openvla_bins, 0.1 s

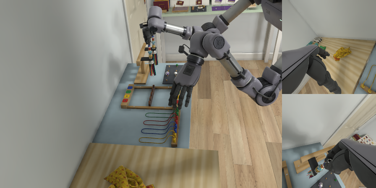R 44 -315 1575, 11 82 57, -36 -50 79, 4, tips 15 36 124, 21 53 126, 5 56 125, -12 42 56, -28 40 51. L 155 11 1002, 2 82 57, 62 -46 64, 96, tips 15 12 123, 26 -105 124, 5 -106 125, -16 -106 122, -40 -102 103. Base. Camera 934, -11 -81 -58

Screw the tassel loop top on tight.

128 128 129 133 160 151 0 128 128 128 128 128 128 128 128 128 128 128 128 128 128 128 128 128 128 128 128 128 255 128 128 128 128 128 128 128 128 128 128 128 128 128 128 128 128 128 128
